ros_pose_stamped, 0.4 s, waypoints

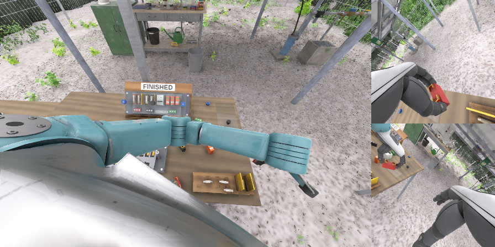R 390 -402 282, 0 0 -100, 86 50 0, 96, tips 15 -12 123, 21 106 124, 4 106 125. L 398 -111 164, 1 7 -100, -97 26 1, 48, tips 15 -16 124, 21 -78 125, 4 -79 125. Base. Head 31 53. Camera 107 35 592, 51 31 -80, 52 -85 0
right_pose: {position: {x: 0.3902, y: -0.4025, z: 0.2817}, orientation: {x: -0.499, y: -0.867, z: 0.000, w: 0.002}}
right_gripper: {position: 0.0960}
right_thumb: {thumb_x: 0.0151, thumb_y: -0.0121, thumb_z: 0.1231}
right_index: {index_x: 0.0212, index_y: 0.1057, index_z: 0.1242}
right_middle: {middle_x: 0.0041, middle_y: 0.1063, middle_z: 0.1253}
left_pose: {position: {x: 0.3979, y: -0.1106, z: 0.1641}, orientation: {x: -0.609, y: 0.792, z: 0.023, w: 0.026}}
left_gripper: {position: 0.0476}
left_thumb: {thumb_x: 0.0155, thumb_y: -0.0159, thumb_z: 0.1243}
left_index: {index_x: 0.0206, index_y: -0.0783, index_z: 0.1253}
left_middle: {middle_x: 0.0042, middle_y: -0.0786, middle_z: 0.1252}
base: {forward: 0.0000, left: 0.0000, turn_left: 0.000}
head: {pan: 0.547, tilt: 0.930}

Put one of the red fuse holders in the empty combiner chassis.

right_pose: {position: {x: 0.3901, y: -0.4001, z: 0.2829}, orientation: {x: -0.499, y: -0.867, z: 0.001, w: 0.001}}
right_thumb: {thumb_x: 0.0150, thumb_y: -0.0120, thumb_z: 0.1231}
right_index: {index_x: 0.0212, index_y: 0.1056, index_z: 0.1243}
left_pose: {position: {x: 0.3977, y: -0.1081, z: 0.1644}, orientation: {x: -0.609, y: 0.793, z: 0.022, w: 0.025}}
left_gripper: {position: 0.0330}
left_thumb: {thumb_x: 0.0184, thumb_y: -0.0509, thumb_z: 0.1143}
left_index: {index_x: 0.0201, index_y: -0.0547, index_z: 0.1202}
left_middle: {middle_x: 0.0041, middle_y: -0.0652, middle_z: 0.1217}
base: {forward: -0.0242, left: 0.0753, turn_left: 0.135}
